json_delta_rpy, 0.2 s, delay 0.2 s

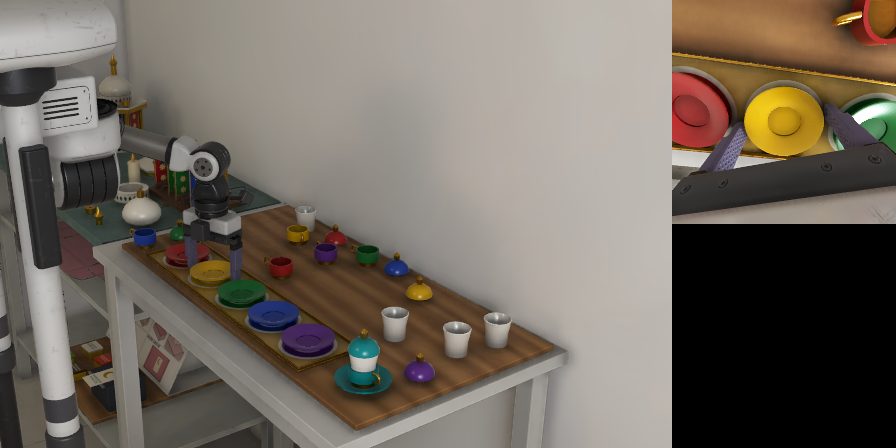R 534 115 789, 0 0 -100, 34 -94 0, 99. Base. Camera -272 -1380 1555, 55 75 -37, 81 -59 1

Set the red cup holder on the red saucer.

{"arm": {"position": {"x": 3.1, "y": -2.1, "z": 18.2}, "rotation": {"roll": 0.0, "pitch": 0.0, "yaw": -1.0}}}
